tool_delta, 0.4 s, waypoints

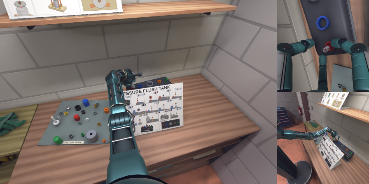R -45 573 660, 24 88 40, -44 47 -76, 41, tips 0 -30 152, 25 14 152, -24 14 153. Base. Camera 751, 0 70 71, 100 0 0

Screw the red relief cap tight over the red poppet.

R500499498500500501508t500497500i504503500m495503500 B500500500
